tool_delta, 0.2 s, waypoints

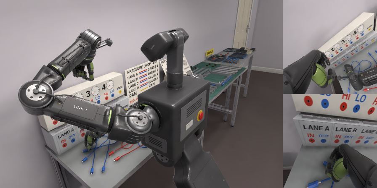R -361 710 865, -42 89 -20, -43 1 90, 4, tips 18 33 106, 18 61 108, 6 43 74, -10 40 66, -21 39 59. L -269 302 836, 0 100 0, 75 0 -67, 4, tips 17 -33 106, 18 -61 108, 6 -44 74, -10 -40 66, -22 -39 60. Base. Camera 738, -3 42 91, 100 6 0

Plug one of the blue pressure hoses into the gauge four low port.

R510493482504501493501t500500500i500500500m500500500r500499500l500500500 L500500500500500500501t500500500i500500500m500500500r500500500l500500500 B500500500
